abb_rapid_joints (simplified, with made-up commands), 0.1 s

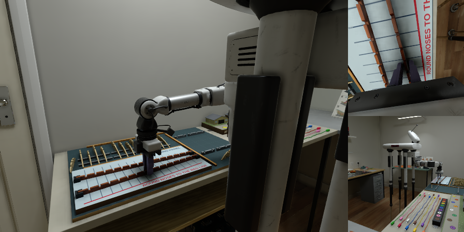R joints 47 94 -93 135 -89 85 -5, 560 118 46, 1 0 -100, -100 -5 -1, 18. Torso joints 644. Base. Camera -5 346 388, 84 -49 -24, -51 -86 0
MoveAbsJ [47.1,94.1,-92.5,135.2,-89.3,85.2,-4.8], v10, fine, tool0;
g_MoveTo 17.7;
Set_torso [644.4];
Set_base [0.0,0.0,0.0];

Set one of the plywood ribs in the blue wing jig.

MoveAbsJ [47.0,94.9,-90.9,134.7,-87.6,85.9,-4.5], v80, fine, tool0;
